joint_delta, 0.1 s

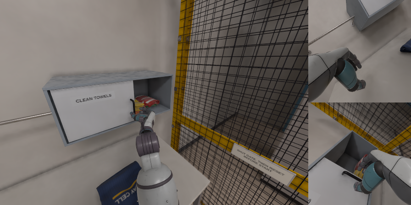R joints 24 -9 -9 127 -26 -55 100, 710 -114 503, 89 45 0, 45 -89 0, 45, tips 21 25 153, 30 91 155, 6 91 154. L joints -42 38 31 137 23 -31 27, 393 462 195, 47 3 -88, -88 -5 -47, 47, tips 22 -24 153, 30 -91 155, 6 -92 155. Torso joints 561. Base. Head -18 22. Camera 126 -28 799, 88 -29 -37, -31 -95 0

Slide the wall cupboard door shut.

R528534472465479490557501t500500500m500500500 L500500500500500500500499t500501501i500500500m500500500
